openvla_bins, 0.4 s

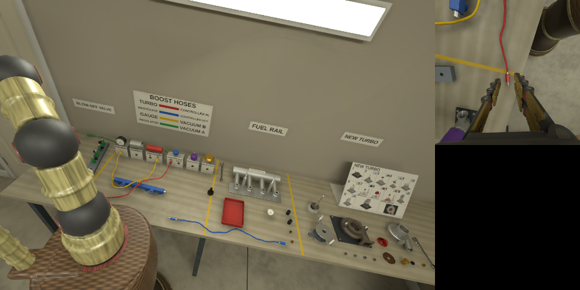R -743 233 1012, -15 75 64, 15 66 -74, 34. Base. Camera 1867, 15 -75 -64

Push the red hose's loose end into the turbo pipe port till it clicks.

127 138 135 128 128 128 44 128 128 128
